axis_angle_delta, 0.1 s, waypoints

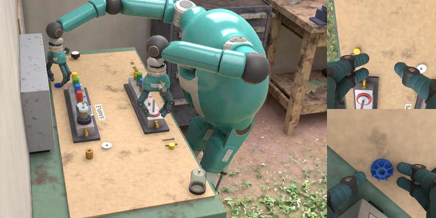R 632 -287 40, 2 0 -100, -67 74 -1, 43, tips 0 -31 145, 12 29 147, -12 29 147. L 420 343 200, 0 0 -100, 99 -12 0, 35, tips 0 27 145, 12 -25 147, -12 -26 147. Base. Camera 909 1496 973, -35 -78 -52, -92 39 5

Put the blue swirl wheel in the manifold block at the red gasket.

right position: 0.0 0.0 -1.3; rotation: 0.14 -0.47 0.87 0.3; gripper: 4.1; thumb: 0.0 0.2 0.0; index: 0.0 -0.1 0.0; middle: 0.0 -0.2 0.0
left position: -0.1 0.0 0.1; gripper: 3.5; thumb: 0.0 0.0 0.0; index: 0.0 0.0 0.0; middle: 0.0 0.0 0.0
base: 0.0 0.0 0.0
